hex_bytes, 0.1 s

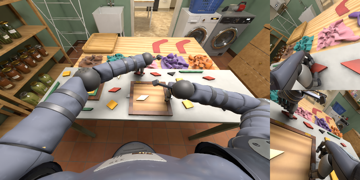R 193 460 305, -3 100 1, 36 0 93, 25, tips 17 19 107, 16 74 107, 6 44 74, -10 40 64, -21 39 59. L 33 489 531, 0 100 0, 42 0 -91, 18, tips 17 -23 107, 17 -68 108, 7 -44 71, -10 -40 63, -21 -39 57. Camera 503, 0 80 60, 100 0 0

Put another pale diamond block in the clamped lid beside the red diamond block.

6F28867FC7F97F78B7BFA8008008008008008008008008008008008108008008007FD8607A880080082CF8F8017EF7F87FF80C7FB800800800800800800800800800
